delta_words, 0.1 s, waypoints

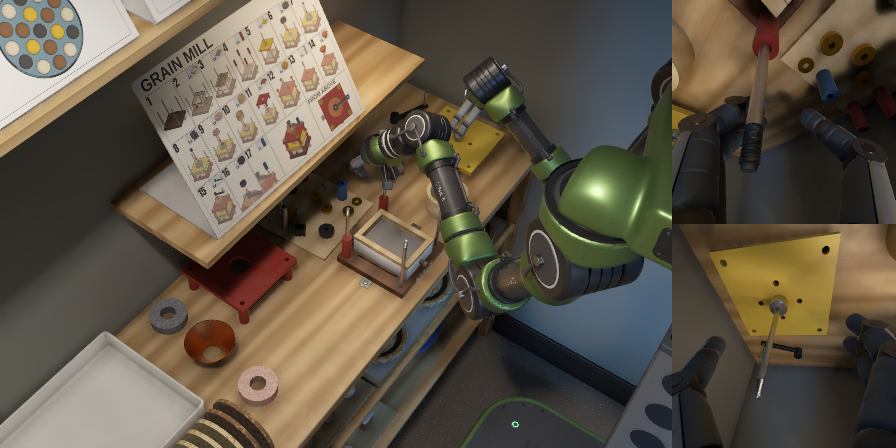R 329 1286 1451, -16 93 32, -63 15 -76, 115, tips 0 -67 145, 12 65 147, -12 65 147. L 103 1314 1286, -8 92 39, -100 -6 -6, 31, tips 0 24 146, 12 -24 147, -12 -23 147. Base. Camera 1427, 1 76 65, 100 -1 0

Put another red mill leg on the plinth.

R right 0 tipaway 0t500500500m500500500 L left 45 up 4 away 38 tipaway 8 cw 1 tipleft 7 close 1t500500500i500500500m500500500 B500500500
